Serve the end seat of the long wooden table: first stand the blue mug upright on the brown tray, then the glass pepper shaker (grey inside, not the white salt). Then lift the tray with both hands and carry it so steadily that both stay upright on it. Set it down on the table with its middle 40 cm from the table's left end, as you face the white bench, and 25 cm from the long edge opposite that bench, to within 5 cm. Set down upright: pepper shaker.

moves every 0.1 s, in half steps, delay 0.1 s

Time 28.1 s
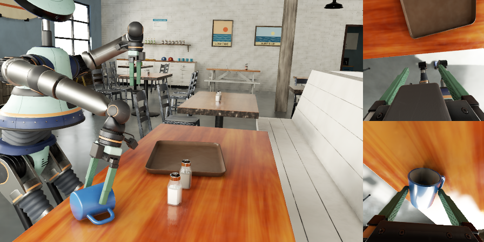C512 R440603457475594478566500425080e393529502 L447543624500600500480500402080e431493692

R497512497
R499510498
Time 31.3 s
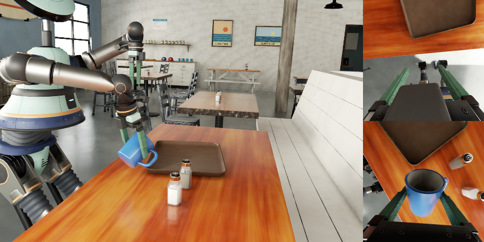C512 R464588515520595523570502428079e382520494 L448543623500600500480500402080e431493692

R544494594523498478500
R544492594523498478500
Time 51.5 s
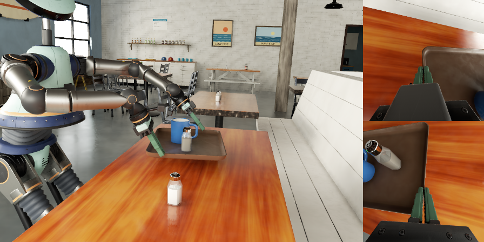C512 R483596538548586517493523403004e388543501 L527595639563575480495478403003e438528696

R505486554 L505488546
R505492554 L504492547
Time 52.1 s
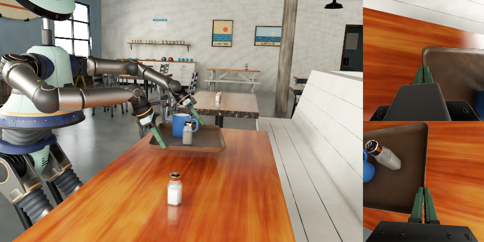C512 R484594555548586517493523403004e395544507 L528593655563575480495478403003e434528706

R505496554 L505494549
R505494554 L505494549e487494522
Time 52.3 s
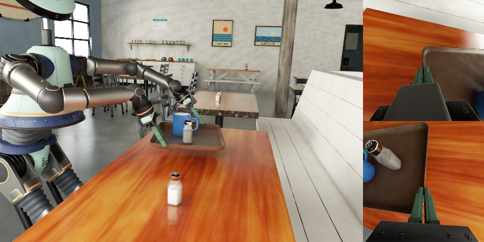C512 R485594561548586517493523403004e398544510 L529593661563575480495478403003e432528709

R503494556 L504494547
R505494554 L505492546
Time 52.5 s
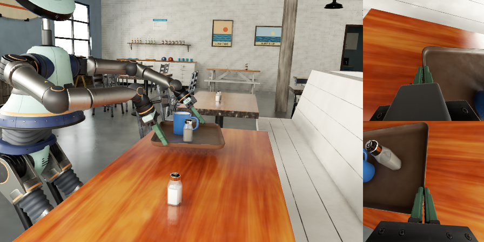C512 R485594568548586517493523403004e401546514 L529594668563575479495478403003e430528712

R505494554 L505492549
R503496556 L505494549
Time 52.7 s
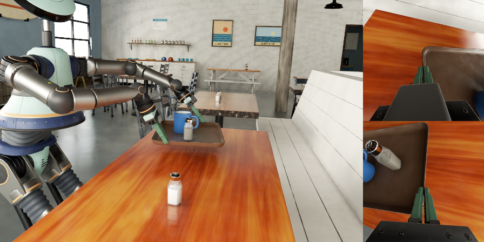C512 R486594572548586517493523403004e403546516 L530593672563575480495478403003e429528713

R502496554 L504494547
R502496554 L504494547
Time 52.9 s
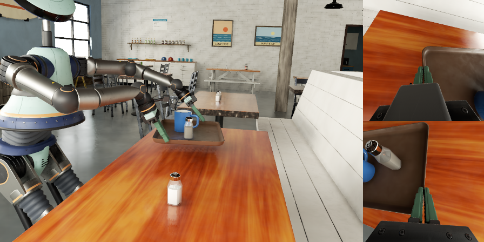C512 R486594579548586517493523403003e406546521 L530593679563575480495478403003e427529716

R503498556e522492534 L505494549
R505504554 L507500547
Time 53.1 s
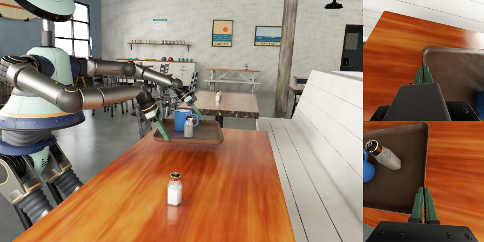C512 R487594583548586517493523403003e407546523 L531594684563575480495478403003e427530717

R504510550 L505510543
R503522543 L505520536
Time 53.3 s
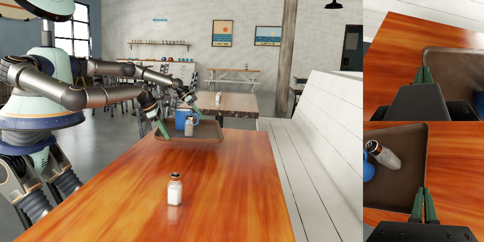C512 R487594589548586517493523403004e409546527 L531594689563575480495478403003e426531718

R502534536 L504530529
R500540524 L503536519
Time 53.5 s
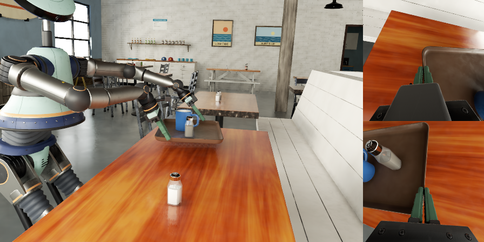C512 R488597593548586517493523403004e411547531 L531597694563575480495478403003e426533718

R499538514 L502536509
R499534508 L501532502e506514489
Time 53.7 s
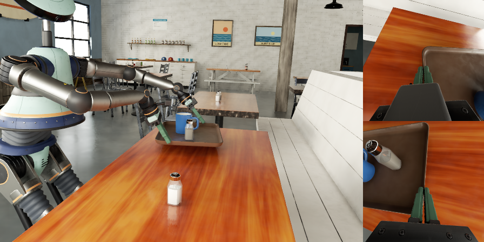C512 R488602596548586517493523403004e411549533 L532601696563575480495478403003e426536717

R500528506 L503526500e506512489
R498522504 L502520499e503510492
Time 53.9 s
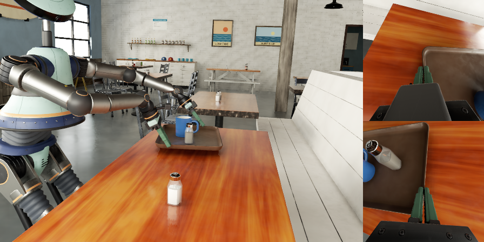C512 R488606597548586517494523403004e411551534 L532605697563575480495478403003e426538716

R500514503 L500514497
R500510503 L502508496
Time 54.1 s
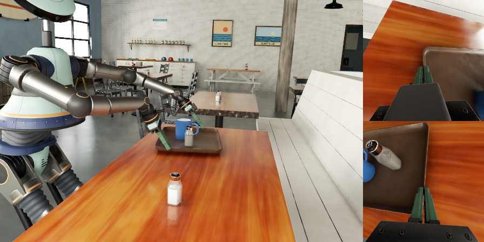C512 R488609597548586517494523403004e410552535 L532608698563575480495478403003e427539715

R500506503 L502504496
R498504501 L502500496
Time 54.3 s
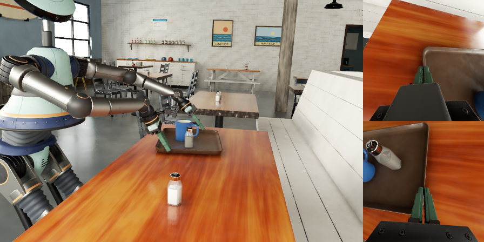C512 R488610597548586517494523403003e410553536 L532610698563575480495478403003e427540714

R498502501 L500500494
hold
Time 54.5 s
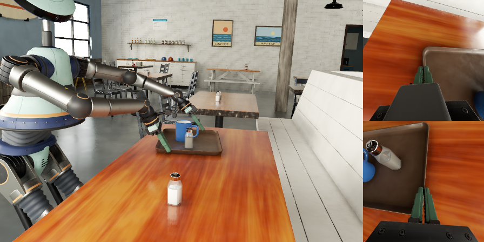C512 R488611597548586517494523403003e410553536 L532611698563575480495478403003e427541714

L500500494499500498500
hold
hold
